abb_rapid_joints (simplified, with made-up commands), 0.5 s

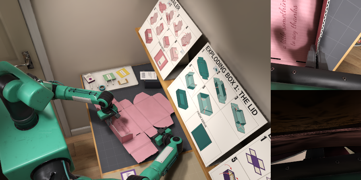R joints 45 5 -50 40 108 -70 76, 649 62 18, -18 90 -39, -97 -22 -6, 0. L joints 16 37 -38 121 44 -101 -33, 425 190 62, 1 -11 -99, -99 -11 0, 2. Torso joints 732. Base. Camera 141 -590 1335, 32 56 -76, 89 -46 4
T_ROB_R: MoveAbsJ [45.1,5.1,-49.8,40.0,107.9,-70.3,76.4], v10, fine, tool0;
T_ROB_R: g_MoveTo 0.0;
T_ROB_L: MoveAbsJ [16.3,36.5,-38.4,121.0,43.7,-101.1,-32.9], v10, fine, tool0;
T_ROB_L: g_MoveTo 2.3;
Set_torso [732.0];
Set_base [0.0,0.0,0.0];

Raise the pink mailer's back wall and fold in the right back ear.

T_ROB_R: MoveAbsJ [45.0,5.1,-49.8,40.2,107.9,-70.1,76.5], v10, fine, tool0;
T_ROB_L: MoveAbsJ [18.4,34.1,-43.4,117.7,38.8,-104.6,-31.8], v50, fine, tool0;
T_ROB_L: g_MoveTo 43.1;
